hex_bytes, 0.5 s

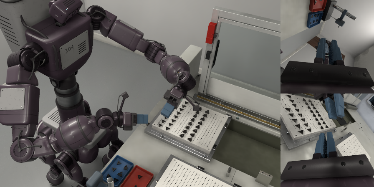R 23 868 823, 96 21 19, 28 -68 -68, 4. L 113 845 837, -54 44 -72, -7 -87 -48, 12. Camera 1022, 0 66 75, 100 0 0

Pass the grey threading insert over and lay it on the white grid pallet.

80F8EF7B0673906622FEC7FA7D9A147A067759EDEA
